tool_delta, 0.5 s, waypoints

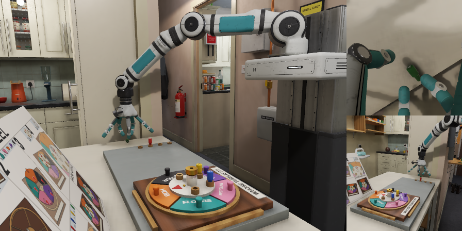R -230 271 1122, 0 100 0, -31 0 95, 52, tips 0 -34 147, 113 -37 129, 20 27 146, -20 27 146, -113 -37 129. Base. Camera 319, 0 16 99, 100 3 0

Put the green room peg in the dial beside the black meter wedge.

R502500536500500503500t500500499i500500500m500500500r500500500l500500500 B500500500
